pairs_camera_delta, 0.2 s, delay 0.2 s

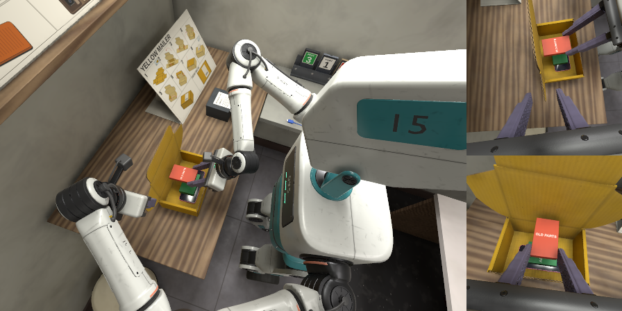R -139 74 808, -66 21 72, 24 -85 47, 53. L -260 127 646, 0 20 98, 97 25 -5, 50. Base. Camera 874, 9 -46 -88

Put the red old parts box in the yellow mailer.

R: position x=-1 y=+5 z=+10 grip=-6 | L: position x=+0 y=+0 z=+0 | base forward=+0 left=+0 turn_left=+0.0
